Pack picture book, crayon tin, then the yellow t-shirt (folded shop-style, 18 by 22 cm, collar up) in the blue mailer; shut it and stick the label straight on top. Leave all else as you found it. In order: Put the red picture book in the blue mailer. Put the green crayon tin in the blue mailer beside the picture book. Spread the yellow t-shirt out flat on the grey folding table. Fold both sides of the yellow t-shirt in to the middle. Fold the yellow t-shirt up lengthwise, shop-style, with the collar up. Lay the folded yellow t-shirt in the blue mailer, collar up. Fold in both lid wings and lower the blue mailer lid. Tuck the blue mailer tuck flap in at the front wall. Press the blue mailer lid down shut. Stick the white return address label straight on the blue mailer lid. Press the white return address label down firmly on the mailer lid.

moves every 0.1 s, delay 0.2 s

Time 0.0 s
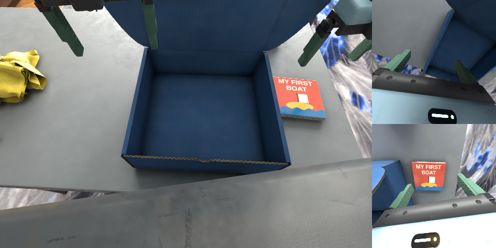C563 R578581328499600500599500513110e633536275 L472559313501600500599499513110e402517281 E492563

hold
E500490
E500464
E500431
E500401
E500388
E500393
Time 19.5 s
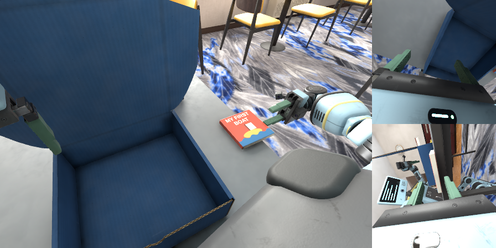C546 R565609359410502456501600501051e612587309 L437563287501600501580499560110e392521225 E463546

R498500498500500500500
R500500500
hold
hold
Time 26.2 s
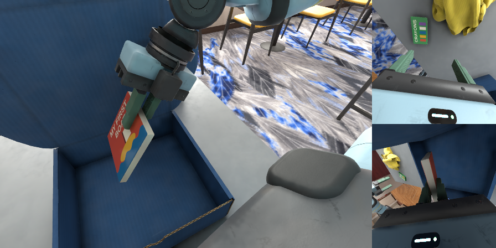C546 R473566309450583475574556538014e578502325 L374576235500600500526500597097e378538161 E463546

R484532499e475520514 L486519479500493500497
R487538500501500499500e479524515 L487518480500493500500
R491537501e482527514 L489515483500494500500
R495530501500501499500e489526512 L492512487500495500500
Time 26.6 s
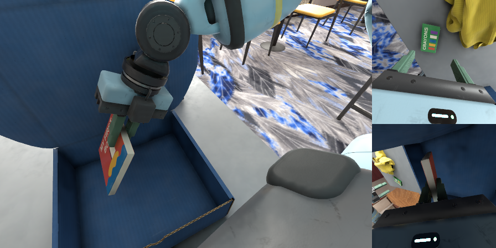C546 R465577307454586477576552539014e565506330 L368584226500600500515500599091e381542152 E463546

R497520501e495521509 L495508492500497500500
R499511501e496511504 L497504496
Re499503501
hold
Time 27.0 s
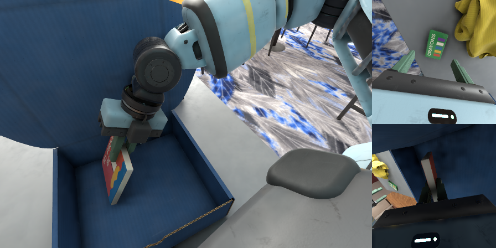C546 R463589307455586477577551538014e559516335 L364589221500600500509500600091e383544147 E463546

hold
L500500500 E509504
E533513
E565526
E590536
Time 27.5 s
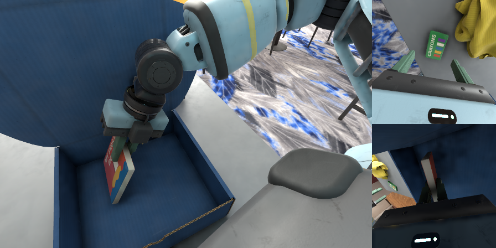C546 R464590308454586478578551537014e561517335 L364589224500600500511500599091e381544149 E464546

E596539
E580532
E549520
hold
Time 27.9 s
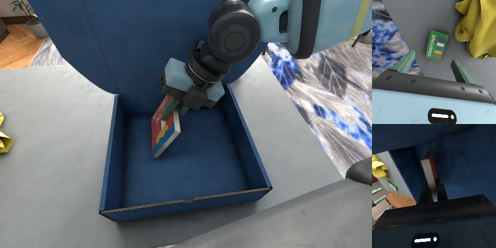C555 R493587317450586496586551507014e593514307 L369586273500600500545500589091e359542196 E484555

hold
hold
hold
hold
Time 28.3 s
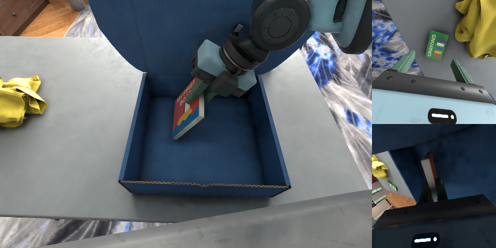C557 R503586318449586502586551497014e601514296 L375586288500600500555500583091e356541214 E491557

hold
R501504500500500502500
R503508500500500503500
R504507500500500504500
R503504500501500505500
R502502499501500505500
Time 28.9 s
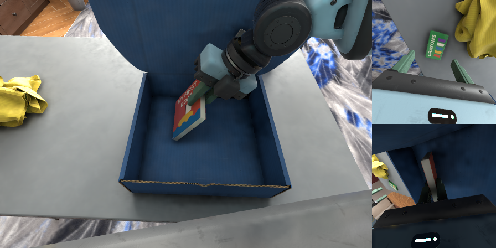C557 R504589318447585502585553497014e602515296 L375586289500600500555500583091e356541214 E491557

R502501499500500505500
hold
hold
R500499500
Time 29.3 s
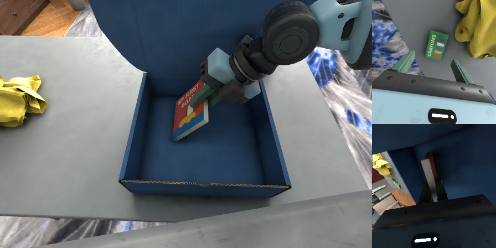C557 R505590317441581502581559497014e607519295 L375586289500600500555500583091e356541214 E491557

hold
R500499500500500500508
R500500500
R500501500500500500519
R501502500500500499500
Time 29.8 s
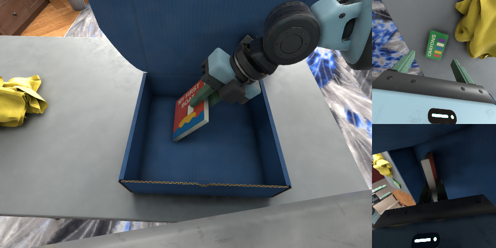C557 R505589317441581502581559497014e607519295 L375586289500600500555500583091e356541214 E491557

R501503500500500499531
R501503500500500498500
R502504500500500498537
R503505500500500497500
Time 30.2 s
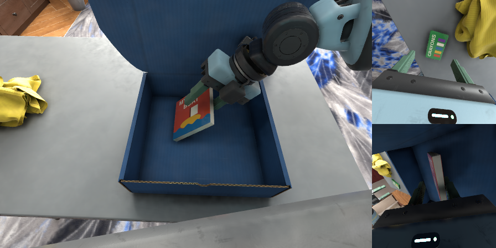C557 R505590317442581502581558497054e607519295 L375586289500600500555500583091e356541214 E491557

R504507500500500496527
R504508500500500494500
R504509500500500493500
R505510500500500493500e493504505
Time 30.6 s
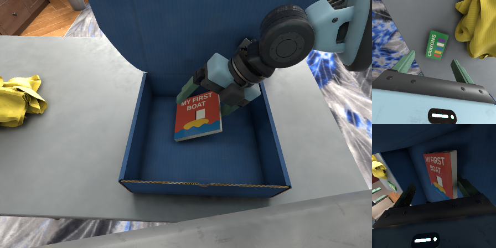C557 R506593317446584502584554497100e605518295 L375586289500600500555500583091e356541214 E491557

R506512500500500491500e496509506
R507512500499500491500e496510506
R508510500499500491500e496508505
R510506500500500491500e496503503
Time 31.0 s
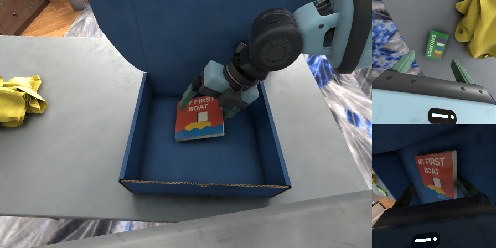C557 R509598317457590502590543497100e602519297 L375586289500600500555500583091e356541214 E491557

R511504500500500492500
R509502500500500495500
R507501500500500496500
R504501499
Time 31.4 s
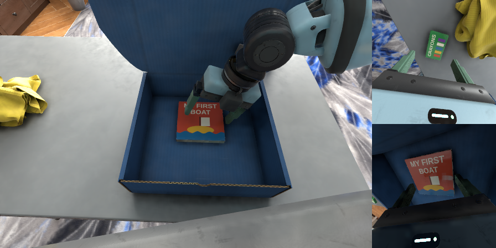C557 R513600317468595501595532497100e601520299 L375585289500600500555500583091e356541214 E491557

hold
hold
hold
R501492500500500499500
R501482499500500497500
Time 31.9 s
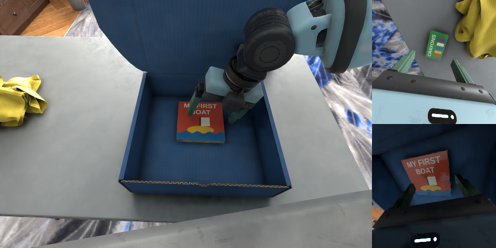C557 R514601317471596501595529497100e600519299 L375585289500600500555500583091e356541214 E491557

R501473497500500496500
R502468496500500495500
R505466495499500494500
R508466494499500494500
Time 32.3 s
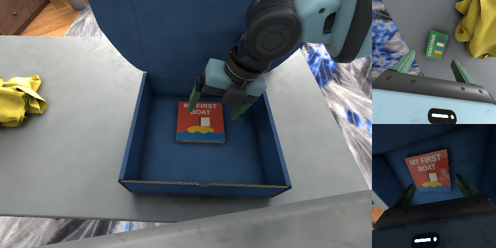C557 R515596317473596501596527497100e600515297 L375585289500600500555500583091e356541214 E491557

R516466492500500494500e508485488
R524468490500500494500
R531471489499500494500
R536475489499500494500
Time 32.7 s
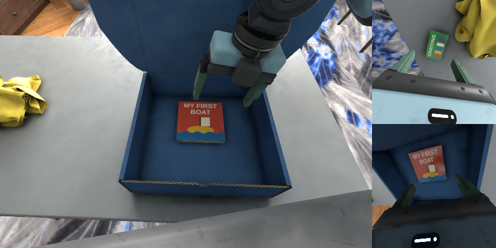C557 R518581314481598501598519497100e601507293 L375585289500600500555500583091e356541214 E491557

R537480489500500495500
R536486489500500495500
R535491490499500496500e525507481
R537493491499500496500e527512481
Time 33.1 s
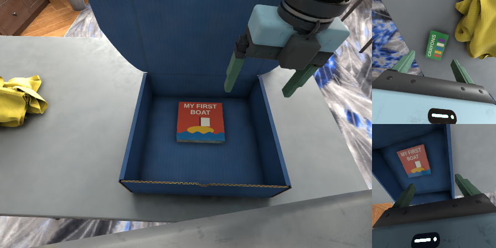C557 R534568309491600501599509496100e611504284 L375586289500600500555500583091e356541214 E491557

R538494491500500497500
R538495491500500497500
R537497491
R533498492500500498500
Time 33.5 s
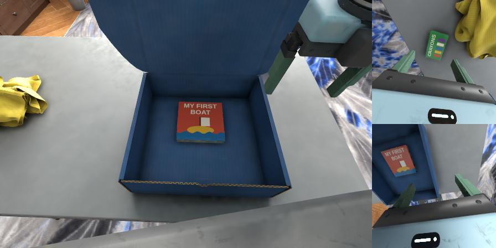C557 R547565305495600500600505496100e623508274 L375586289500600500555500583091e356541214 E491557

R525499494500500498500
R517500497500500498500
R509500499
hold
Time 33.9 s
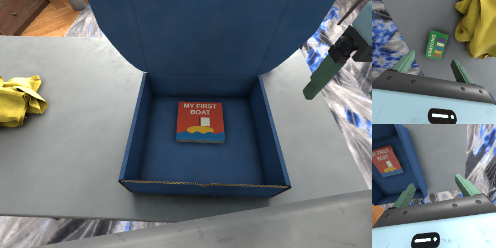C557 R564563302498600500600502496100e632515265 L375586289500600500555500583091e356541214 E491557

hold
hold
L500506501500500500497
L500512502
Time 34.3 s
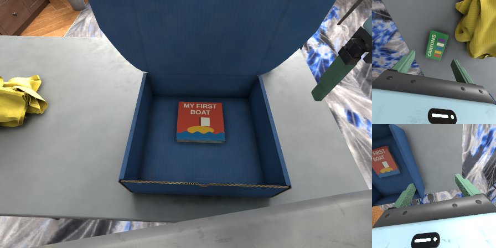C557 R566563301499600500600501497100e634516264 L375586289500600500555500583091e356541214 E491557

L500519503
L500523503
L500527502500501500500
L500528502500501500497
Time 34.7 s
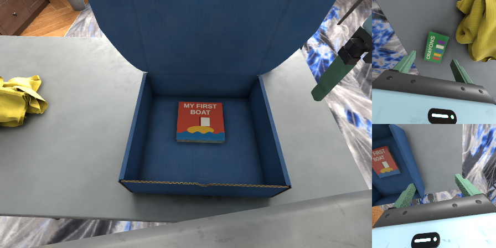C557 R566563301499600500600501496100e634516264 L375592290500600500555500583088e356542215 E491557

L500526501
L500523500
L500518499
L500512500
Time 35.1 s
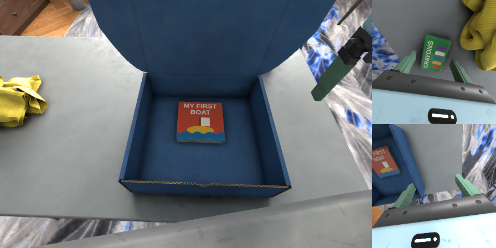C557 R566563301499600500600501496100e634516264 L375604290500600499556500583085e356544215 E491557

L501506500
hold
L500502500500501500494
hold
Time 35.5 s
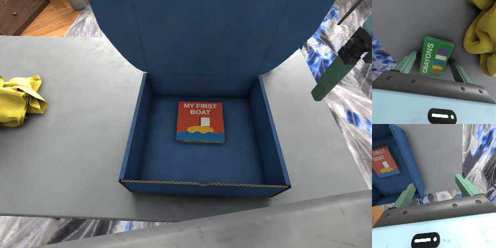C557 R566563301499600500600501496100e634516264 L375608290500600500556500583085e356545216 E491557

L500502499499500500494
hold
L500502499499500500494
R500500500
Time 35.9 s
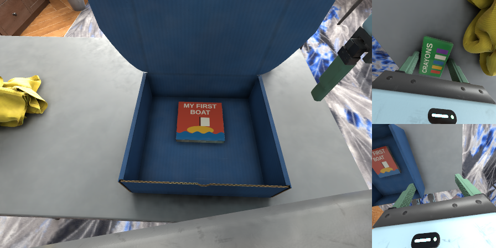C557 R566563301499600500600501496100e634516264 L375608291500600501556499583073e356545215 E491557

L500502499499500501494
hold
L499502499499500500494
hold
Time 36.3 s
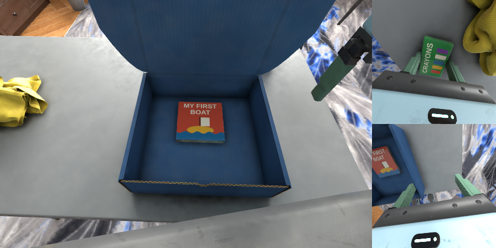C557 R566563301499600500600501496100e634516264 L375608291500600501556499583061e356545215 E491557

hold
hold
L499502498499500500494
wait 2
L500492499499499500500
L501482499
L504471501500498500500
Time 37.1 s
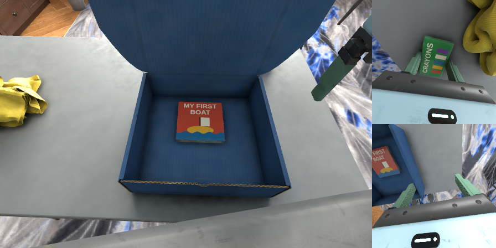C557 R566563301499600500600501496100e634516264 L375607290500600500556500583059e356545215 E491557

L507465501500497500500
Re500500500 L510466502500497500500e501491505
L514471502500497500500e501491507
L522475503500496500500e501493511
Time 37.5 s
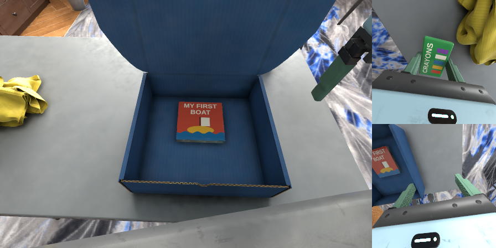C557 R566563301499600500600501496100e634516264 L377595291500600500553500585059e356543216 E491557

L529478504500495500500e503493516
L535480505500495500500e504490520
L540481506500495500500
L544483505500495500500
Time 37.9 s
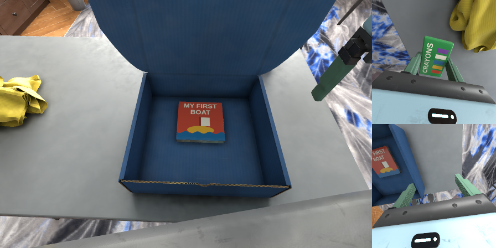C557 R566563301499600500600501496100e634516264 L388584292500600500548500588059e357539220 E491557

L547485505500495500500
L548488505500495500500
L549491505500495500500e514487535
L547494504500495499500e515486532
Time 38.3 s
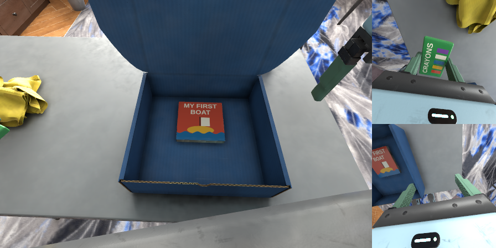C557 R566563301499600500600501496100e634516264 L408577294499600500541500591059e359535232 E491557

L545496503500495499500e516489531
L543498502500494500500e519490532
L543500502500494500500e520490531
L544500501500495500500e521490530
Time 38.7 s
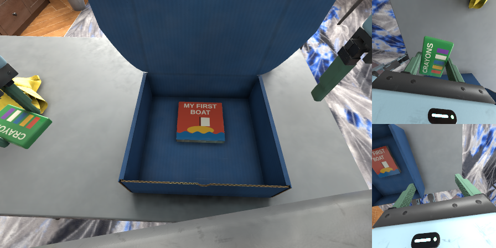C557 R566563301500600500600501496100e634516264 L428574295500600500534500594059e366529247 E491557

L544500501500495499500e525490530
L544500501500494500500
L544499501501494500500
L545499501501495499500
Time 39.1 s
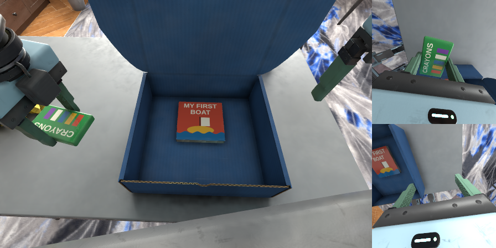C557 R566563301500600500600501496100e634516264 L447574296500600500525501597059e376525260 E491557

L544500501500495499500
L544500501500495500500e535491524
L543500500500494500500e537489521
L541500500500494500500
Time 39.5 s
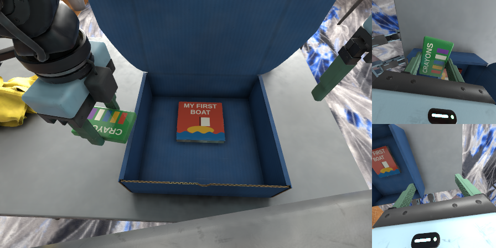C557 R566563301500600500600501496100e634516264 L467574296500600500517500598059e390522273 E491557

L540500499501495500500
L540502499501496499500
L539505498500496499500
L540514495500497500500
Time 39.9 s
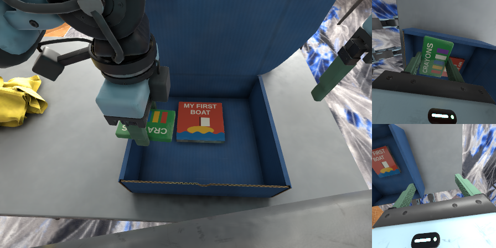C557 R566563301500600500600501496100e634516264 L485575295499600500509500600059e407518282 E491557

L540523493e539506512
L534530492500499500500e533510510
L525533493500498499500e525514508
L514533495
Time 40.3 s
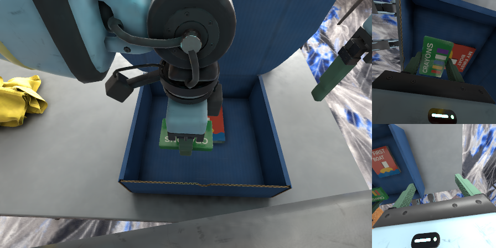C557 R566563301499600500600501496100e634516264 L502582293499600500506500600059e424519287 E491557

L504530497
L500524498
L500518498
L500509499
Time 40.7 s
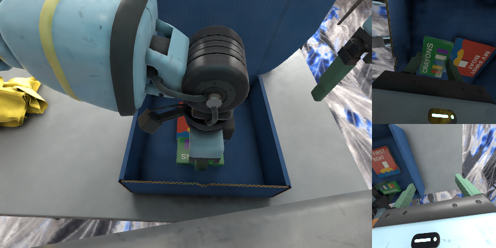C557 R566563301499600500600501496100e634516264 L508596291500600500504500600059e431526290 E491557

hold
hold
L500502500
L500505500
L500508500
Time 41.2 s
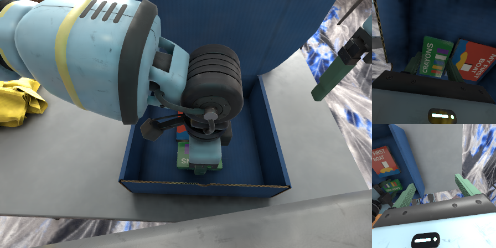C557 R566563301499600500600501496100e634516264 L508600291500600500504500600059e432529291 E491557

L500510499
L500511499
L500510500
L500507500
